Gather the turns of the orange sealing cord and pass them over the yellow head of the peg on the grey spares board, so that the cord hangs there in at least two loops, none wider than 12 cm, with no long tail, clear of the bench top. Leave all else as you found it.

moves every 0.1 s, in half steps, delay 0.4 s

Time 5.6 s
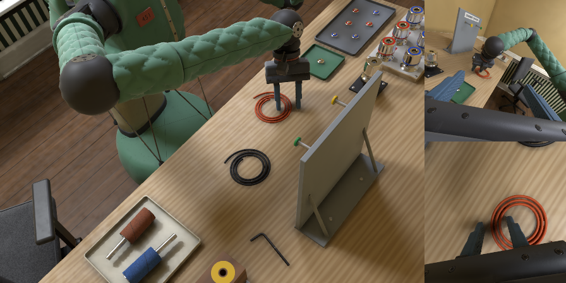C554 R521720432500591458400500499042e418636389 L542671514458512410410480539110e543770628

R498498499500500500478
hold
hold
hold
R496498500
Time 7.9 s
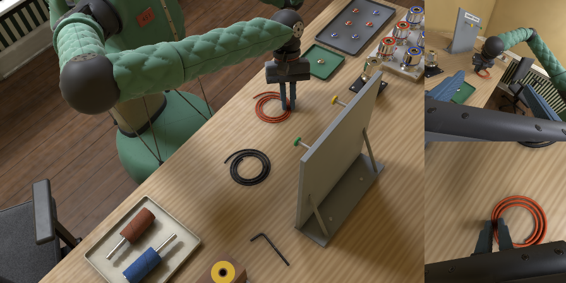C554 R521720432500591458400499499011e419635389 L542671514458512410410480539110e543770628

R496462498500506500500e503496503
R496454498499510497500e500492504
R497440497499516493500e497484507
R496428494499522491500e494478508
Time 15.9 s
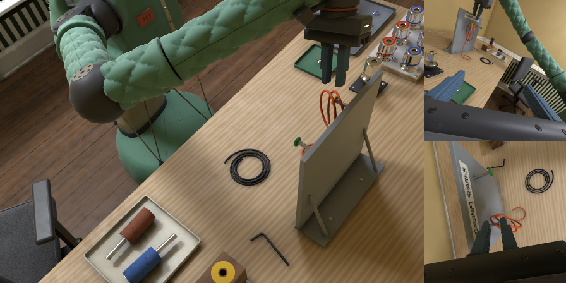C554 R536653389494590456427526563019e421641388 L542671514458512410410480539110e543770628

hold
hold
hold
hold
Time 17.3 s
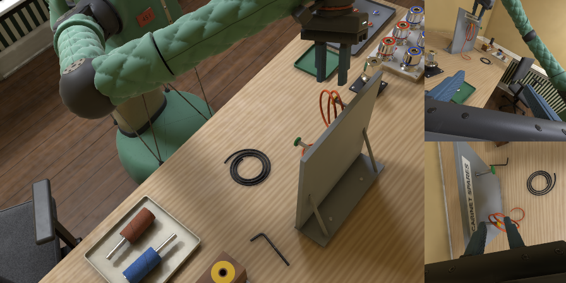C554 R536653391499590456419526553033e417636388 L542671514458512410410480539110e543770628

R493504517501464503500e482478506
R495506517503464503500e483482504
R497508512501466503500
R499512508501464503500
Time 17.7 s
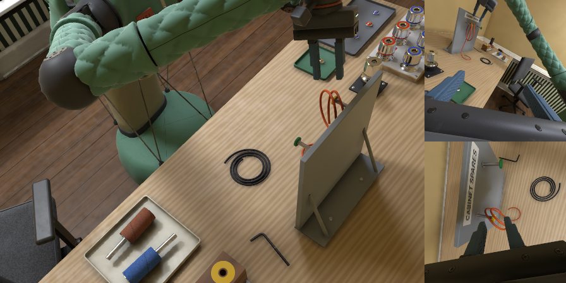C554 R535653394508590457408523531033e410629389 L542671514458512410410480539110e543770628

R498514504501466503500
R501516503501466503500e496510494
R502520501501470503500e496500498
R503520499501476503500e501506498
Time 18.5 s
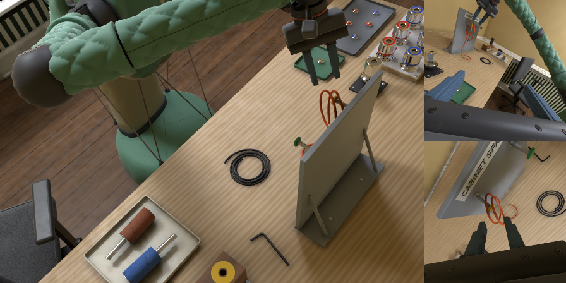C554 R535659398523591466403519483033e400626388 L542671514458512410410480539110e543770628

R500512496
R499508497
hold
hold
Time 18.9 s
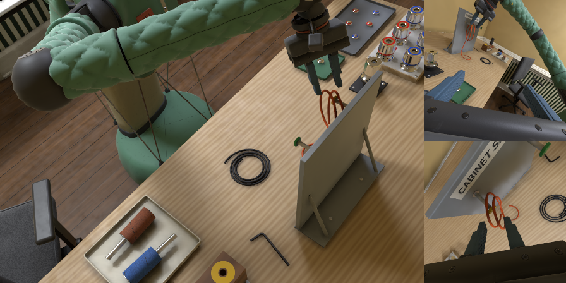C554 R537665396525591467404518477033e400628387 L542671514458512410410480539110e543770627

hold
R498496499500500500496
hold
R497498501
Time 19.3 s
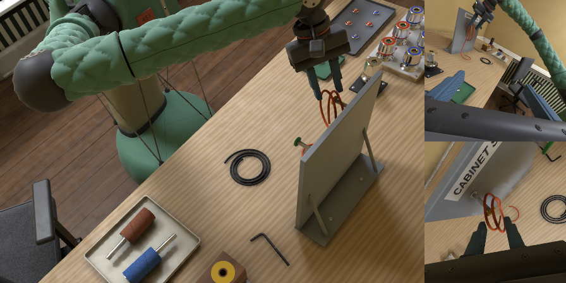C554 R537667396525591467404518477033e400628386 L542671514458512410410480539110e543770627

R497498501500500500496
hold
R497496501501500498496
hold
R497498501500500500496
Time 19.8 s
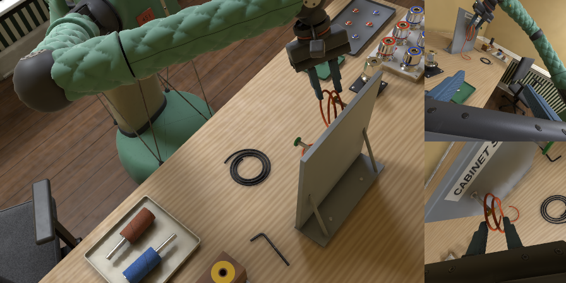C554 R537667395524591467404517477025e400628386 L542671514458512410410480539110e543770628

hold
R499498502500500500496
R497496501
R497496501500500500496
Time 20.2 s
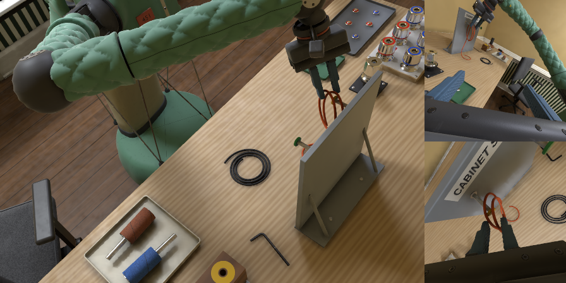C554 R537667395525591468404518477017e400628386 L542671514458512410410480539110e543770628

hold
R498498499500500500497
hold
hold
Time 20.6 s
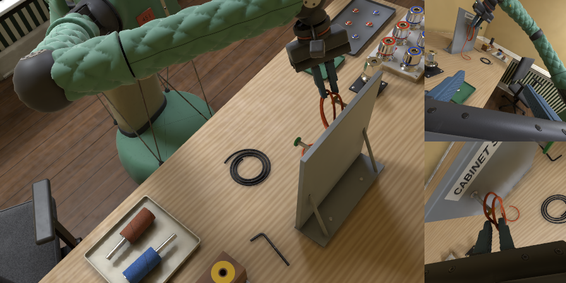C554 R537667396525591468404518477009e400628386 L542671514458512410410480539110e543770628

hold
R496496500500500500497
hold
hold
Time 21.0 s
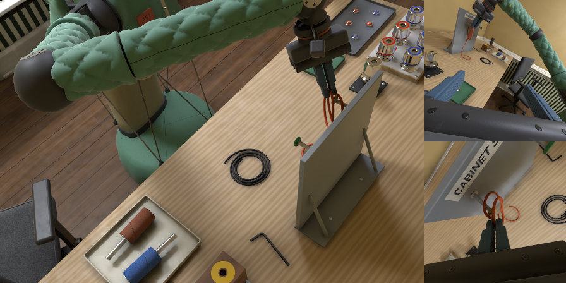C554 R537667395525591468404518477004e400628386 L542671514458512410410480539110e543770628

R497498501500500500505
R499494502
R499488502501502498500e518508499
R504480502502510494500e519506502
R508480497506522492500e524500506
R513482495507530488500e527498509
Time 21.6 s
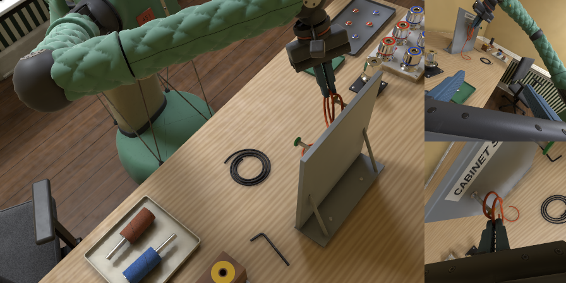C554 R537667395525591468404518477004e400628386 L542671514458512410410480539110e543770628

R516482494508534486500e529500508
R517488492507534488500e529502508
R517492490507532488500e532504507
R517498490508532486500
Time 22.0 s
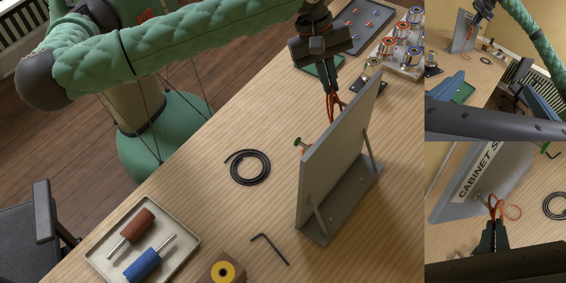C554 R539664395525591468404521484004e401628387 L542671514458512410410480539110e543770628

R516504489508532486500
R513508490507530488500
R509510493507526490500
R506510496506518492500
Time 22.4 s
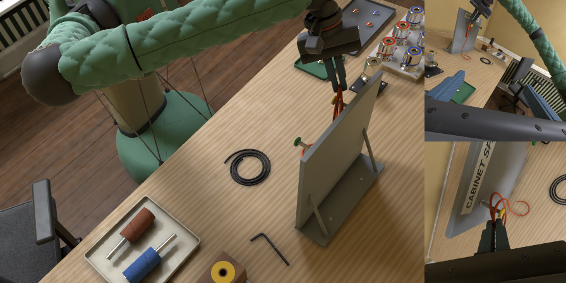C554 R542662394525591467405529507004e405627388 L542671514458512410410480539110e543770628

R503508497e521518496
R501506498
hold
hold
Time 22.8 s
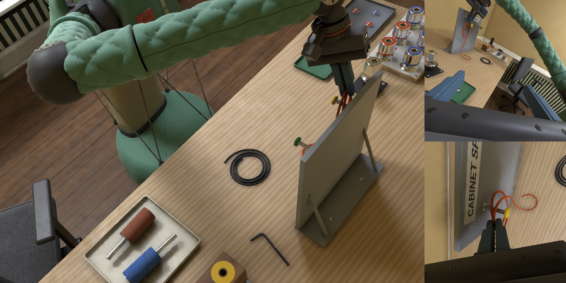C554 R546664392526591467412537531004e407627389 L542671514458512410410480539110e543770628

hold
hold
hold
hold
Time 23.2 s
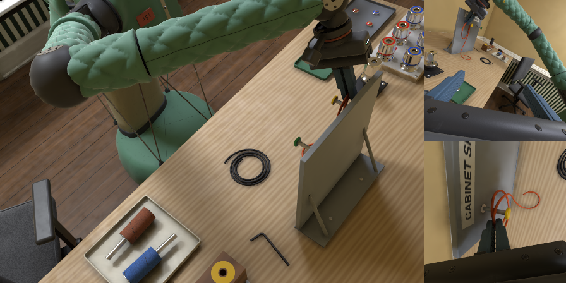C554 R547666391526591467414538535004e407628389 L542671514458512410410480539110e543770628

R497498501500502500510
R497498501500502500509
hold
hold
hold
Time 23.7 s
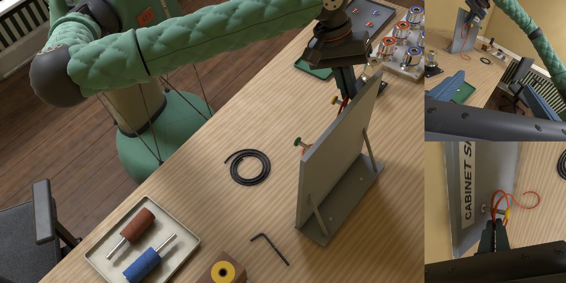C554 R547666391526591467414538535004e407628389 L542671514458512410410480539110e543770628

R495490502
R492480508
R487472514497496501503
R480470522495490502514
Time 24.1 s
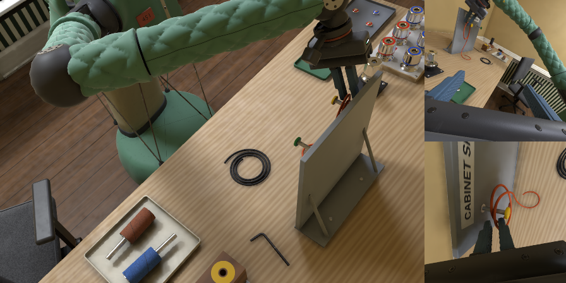C554 R547666391526591467414538536013e408628389 L542671514458512410410480539110e543770628

R468474528492480503500e486500496
R457482534488472503500e475504492
R451494538485466504500e466506488
R451508538484466506500e467510486
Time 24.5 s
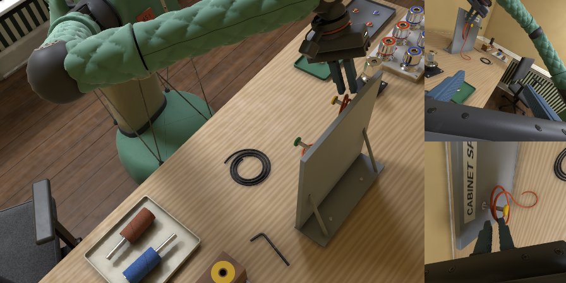C554 R545662393526590466414538533023e407626389 L542671514458512410410480539110e543770628

R453524532486464507500
R459536530486464507500
R466544524484464506500
R471550522484466506500e480528481
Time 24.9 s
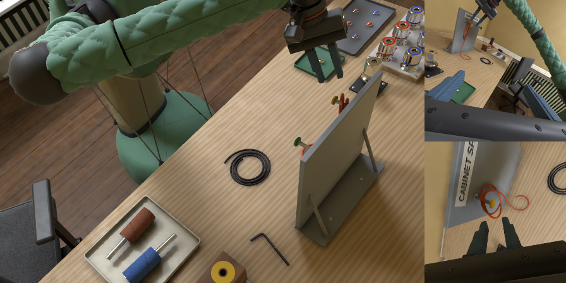C554 R537660401531588464408537511027e399625388 L542671514458512410410480539110e543770628

R478554517487466505500e486530481
R484558513487464505500e486510492
R490560509484464506500e488502497
R495560507484464506500
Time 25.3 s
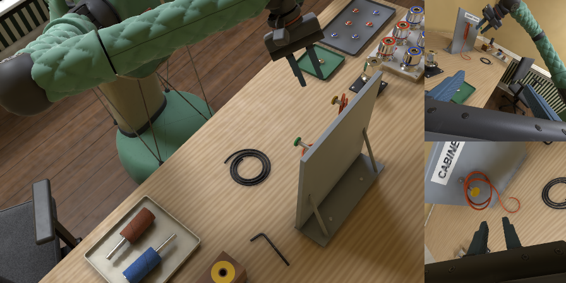C554 R529668406537585462407533483027e391628385 L542671514458512410410480539110e543770628

R501564503484464506500
R504564495485464504500
R508560492485466504500e507504499
R510560491484466506500e513502501
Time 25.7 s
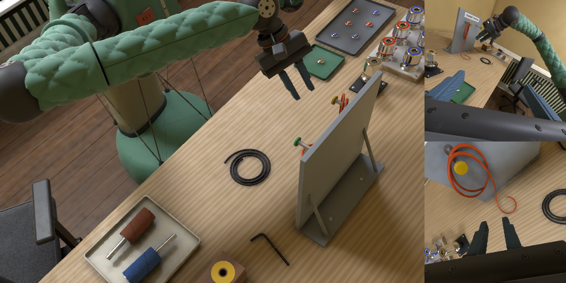C554 R527681409543583463414525457027e386630383 L542671514458512410410480539110e543770628

R517554492484464506500
R518556488487466505500
R520552485487468505500
R520544485488470503500
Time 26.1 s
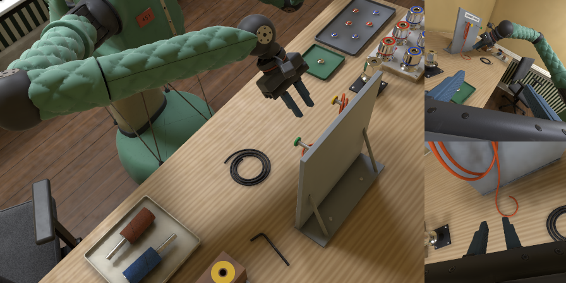C554 R528695407549581466427516433027e384633381 L542671514458512410410480539110e543770628

R518534488490476502500
R514528488492480503500
R513522490495488502500e526496505
R513518490e528486510
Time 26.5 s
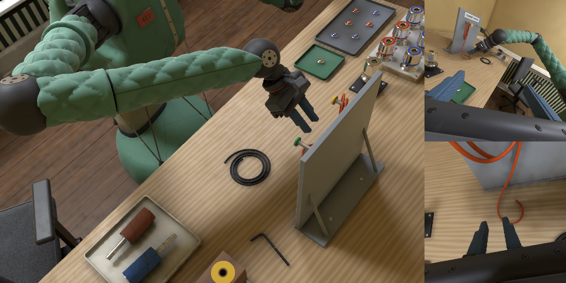C554 R533707405553580470445505417027e386636380 L542671514458512410410480539110e543770627

R509510495e525490508
R501504498
hold
hold
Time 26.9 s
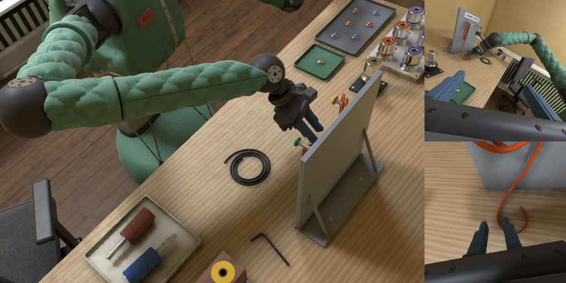C554 R536713402555579473456500410027e389638379 L542671514458512410410480539110e543770628

hold
hold
hold
R501496503
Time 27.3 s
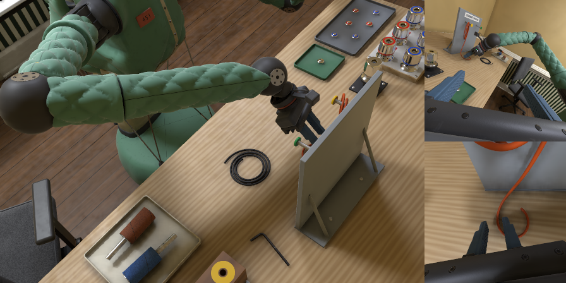C554 R537714401555579473455500410027e390636380 L542671514458512410410480539110e543770628

hold
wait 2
R498498499
R500502496498498499500
R502504494
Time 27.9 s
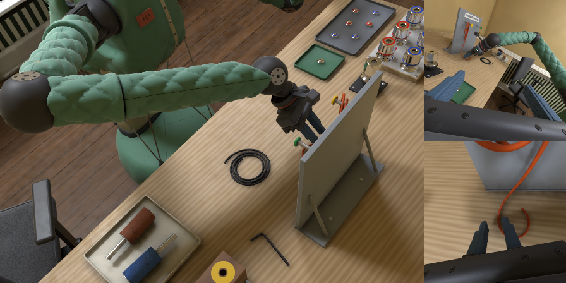C554 R537714402555579473455500410027e390636381 L542671514458512410410480539110e543770628

R503504493498498499500
R504504495
R504506495
R504506495
R503506497
R501506498
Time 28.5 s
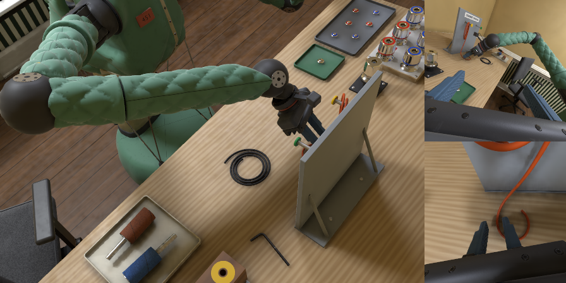C554 R538715400555579473456499410027e391636380 L542671514458512410410480539110e543770628

R498506499
R497506501
R497506501
R499508502
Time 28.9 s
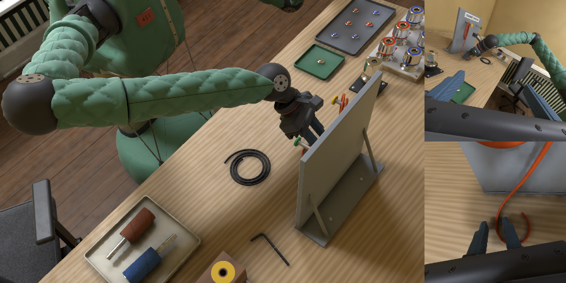C554 R539717399556579473457499410027e392637380 L542671514458512410410480539110e543770628

R497508501
R497498501
hold
hold
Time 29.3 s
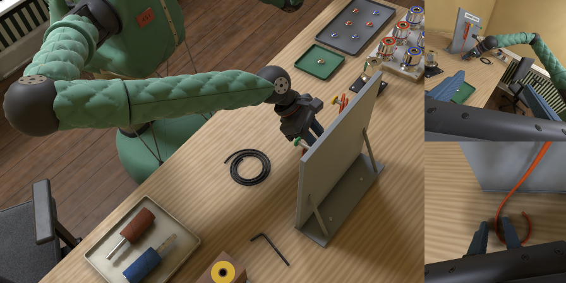C554 R539719399556578473457499410027e392638380 L542671514458512410410480539110e543770628

hold
hold
hold
R499498502500500500485
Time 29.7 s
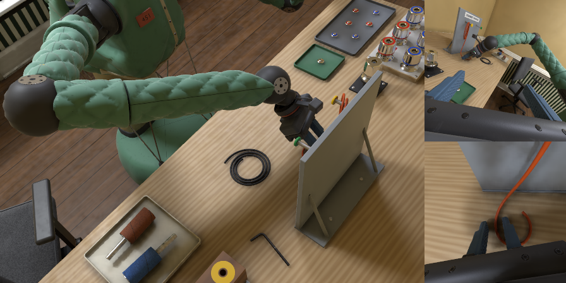C554 R539719399556578473457499410027e392638380 L542672514458512410410480539110e543770628

hold
hold
hold
hold
hold
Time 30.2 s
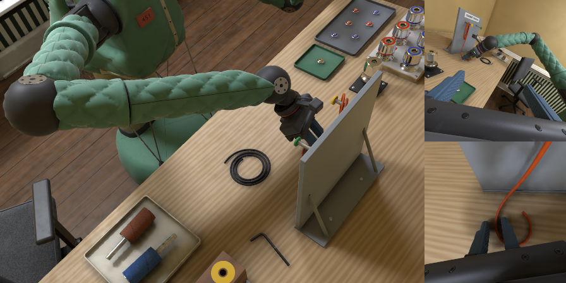C554 R539719399556578473457500410013e392638380 L542671514458512410410480539110e543770628

R498498499500500500497
hold
hold
R497498501500500500497
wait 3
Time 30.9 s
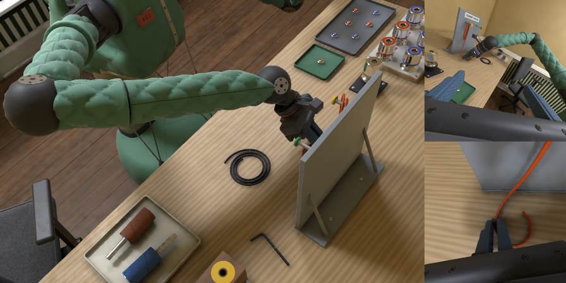C554 R539719399556579473457500410009e392638380 L542671514458512410410480539110e543770628

hold
hold
hold
R495488502
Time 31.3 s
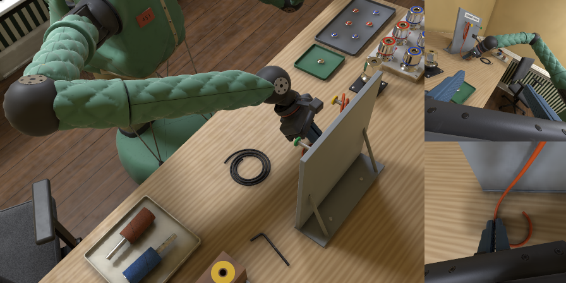C554 R539719399556578473457500410004e392638380 L542671514458512410410480539110e543770628

R491480505
R490470509498492499500
R489464510496482500500
R486454513493472501500
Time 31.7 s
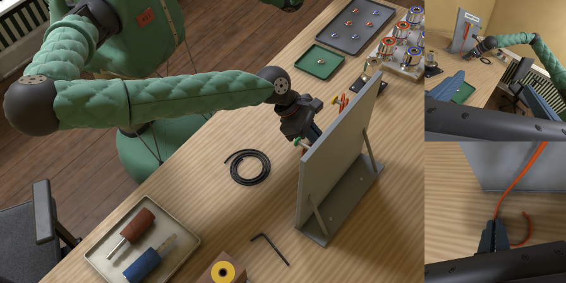C554 R539719399556579473457500410004e392638380 L542671514458512410410480539110e543770628

R483446514493466501500e471500496
R480442515493462501500e467504495
R479440513493462501500e467506495
R482438512490462502500e474504495
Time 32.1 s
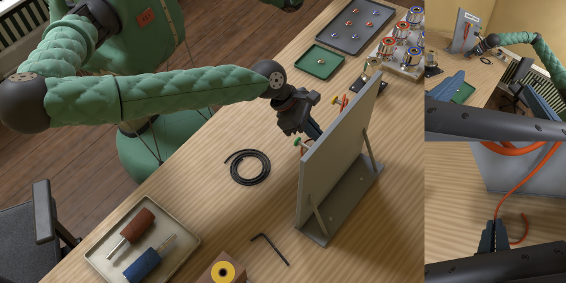C554 R537713401558578476465498407004e389636380 L542671514458512410410480539110e543770628

R481440509490462502500
R483442510493462501500
R482440507493462501500
R482438506491462501500
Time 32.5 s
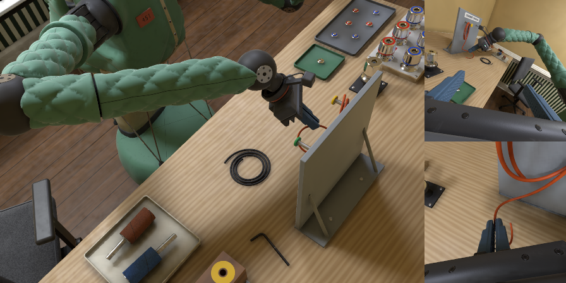C554 R534703404561578486487493401004e380635380 L542671514458512410410480539110e543770628

R483440504491462501500e493520491
R484440502493460501500e498522490
R485440500492460503500e503504499
R486438498490462502500e506486507
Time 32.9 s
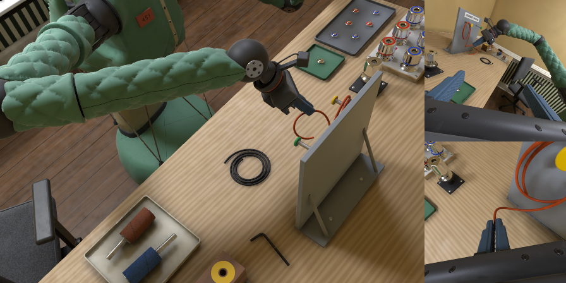C554 R530689405563578500518486403004e373636379 L542671514458512410410480539110e543770627

R488438497491462501500
R492440494491462501500
R496444489493462501500
R501448487493466501500
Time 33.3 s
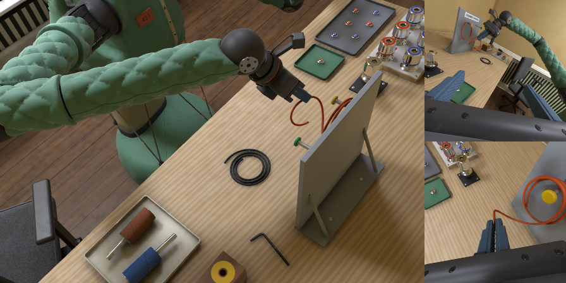C554 R527677405560579513545480413004e369638378 L542671514458512410410480539110e543770628

R504456486493472501500
R508460486495480502500e536486507
R512466483497488501500e536474513
R513474484
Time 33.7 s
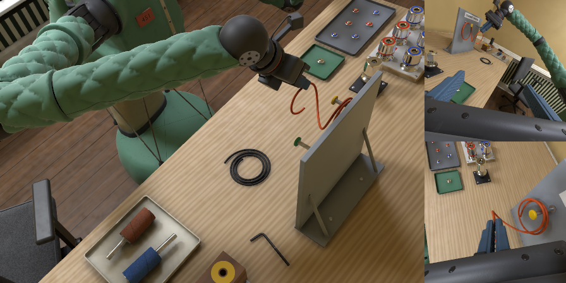C554 R526665403554581524567476430004e370637378 L542671514458512410410480539110e543770628

R514482488498498499500
R508490492
hold
hold
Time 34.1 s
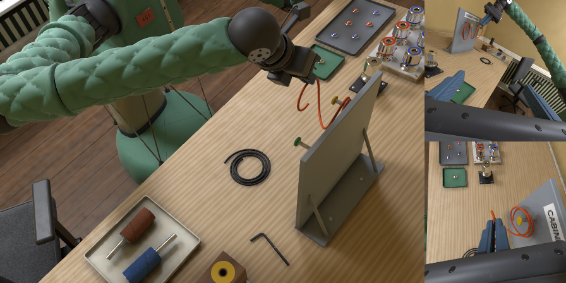C554 R528658399550582528575474440004e375633380 L542671514458512410410480539110e543770628

hold
hold
R499498502
hold
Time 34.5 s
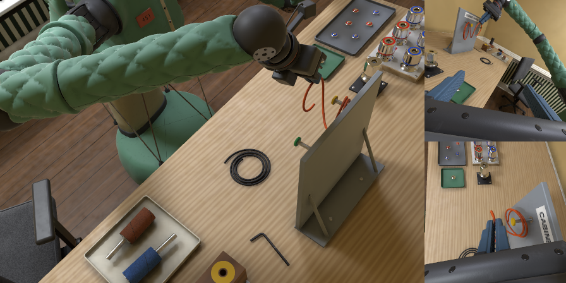C554 R530657398550582528576474440004e377632381 L542671514458512410410480539110e543770628

hold
hold
hold
R506498496
R516498487
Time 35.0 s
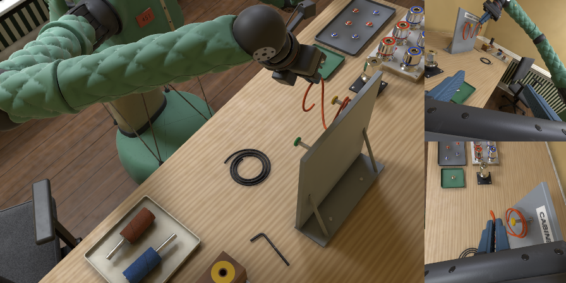C554 R530657398550582528576474440004e377632381 L542671514458512410410480539110e543770628

R526500481
R530498476
R532500472
R529502473
R522506475
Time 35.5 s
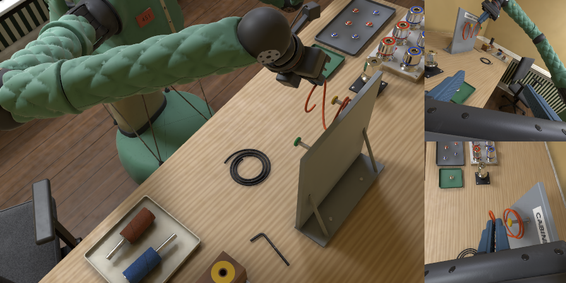C554 R532657396550582528576474440004e378632381 L542671514458512410410480539110e543770628

R514510478
R506514485
R501514494e518518494
R496512498e516516494
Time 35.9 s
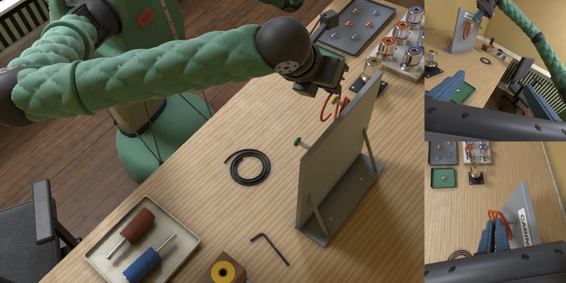C554 R539658390550582528576474440004e385632382 L542671514458512410410480539110e543770627

R496508500500502500500e515512496
hold
hold
R499496502
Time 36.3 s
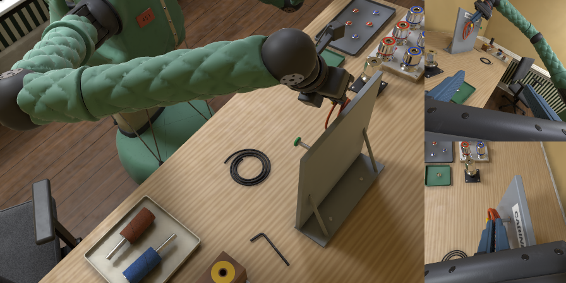C554 R540661387550582528576474440004e387633381 L542671514458512410410480539110e543770628

hold
hold
hold
hold
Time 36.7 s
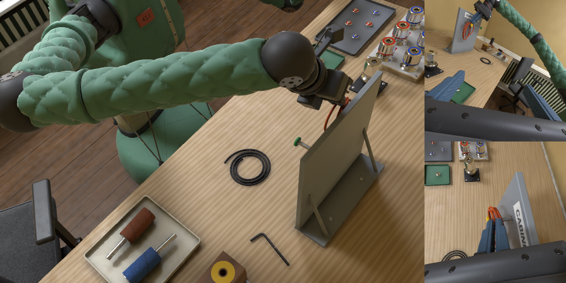C554 R540662387550582528575474440004e387634381 L542671514458512410410480539110e543770628

hold
hold
hold
R497496501500500500509
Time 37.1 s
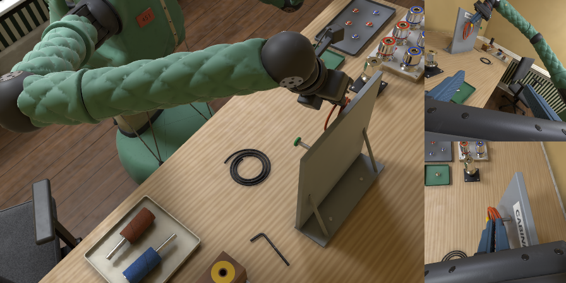C554 R540662387550582528575474439004e387634381 L542671514458512410410480539110e543770628

hold
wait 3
R497488503
R495478502
R487462505
